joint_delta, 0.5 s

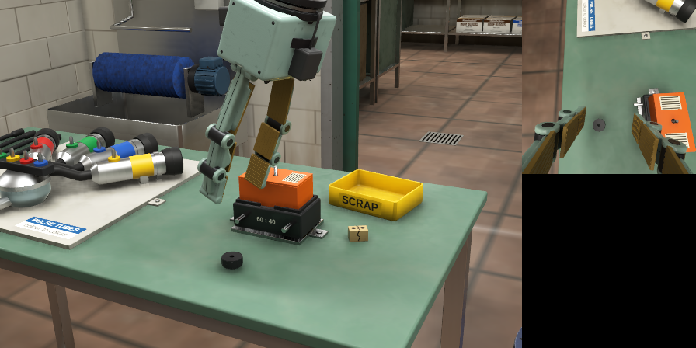R joints 29 52 77 -24 42 -91, 857 -559 125, 3 -32 -95, -98 19 -10, 80. Torso joints 163. Camera 1541 -139 424, -82 -46 -35, -47 88 -4

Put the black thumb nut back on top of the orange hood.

R541584326731670253500
